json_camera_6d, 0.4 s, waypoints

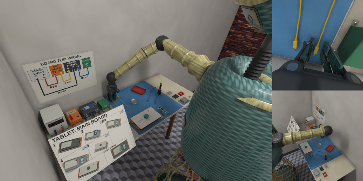R -221 70 1290, -10 76 64, -79 33 -52, 29. Base. Camera 853, 4 -81 -59
{"arm": {"position": [-0.221, 0.070, 1.290], "rotation": [0.604, 0.556, -0.572, -0.791, 0.329, -0.515], "gripper": 0.029}, "base": [0.000, 0.000, 0.000]}

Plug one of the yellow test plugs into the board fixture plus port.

{"arm": {"position": [-0.221, 0.079, 1.297], "rotation": [0.604, 0.556, -0.571, -0.791, 0.330, -0.516], "gripper": 0.029}, "base": [0.000, 0.000, 0.000]}
